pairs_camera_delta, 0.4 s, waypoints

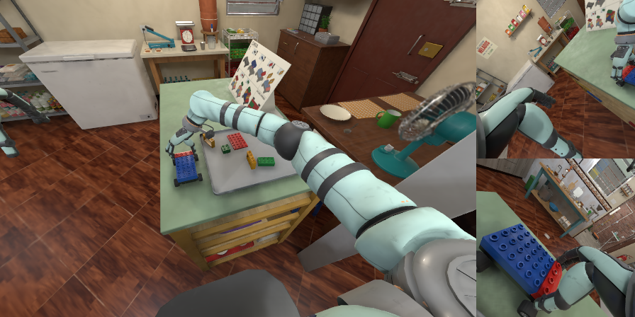R -200 -15 586, -4 66 75, -95 22 -24, 57, tips 13 4 105, 18 74 105, 4 74 105. L -392 -47 295, -4 67 74, 28 72 -63, 81, tips 13 10 103, 18 -89 104, 3 -89 105. Base. Head -17 41. Camera 481, 4 -67 -74

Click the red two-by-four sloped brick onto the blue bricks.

R: position x=+0 y=+9 z=+10 rotation rx=+0.0 ry=+0.1 rz=-0.1 grip=-15 thumb thumb_x=+3 thumb_y=+38 thumb_z=-8 index index_x=+0 index_y=-25 index_z=-4 middle middle_x=+0 middle_y=-14 middle_z=-2 | L: position x=+0 y=+0 z=+0 | base forward=+0 left=+0 turn_left=+0.0
